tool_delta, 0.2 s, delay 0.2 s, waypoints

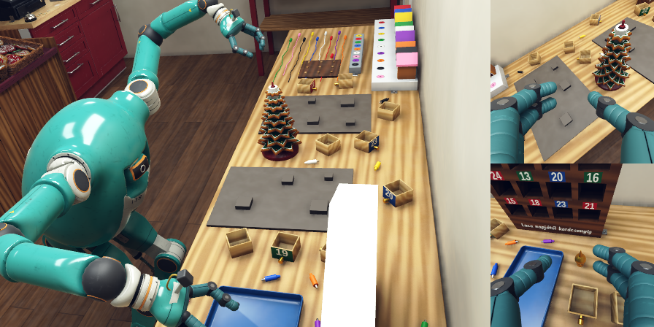R -126 702 544, 82 57 -2, -3 1 -100, 52, tips 0 -35 146, 12 34 147, -12 35 147. L -48 583 1550, 61 63 -48, -74 23 -64, 39, tips 0 29 146, 12 -27 146, -12 -28 147. Base. Camera 866, -8 56 83, 99 14 0

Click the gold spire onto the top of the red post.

R501499500501500499499t500500500i500500500m500500500 L499499500500500499501t500500500i500500500m500499500 B503480500
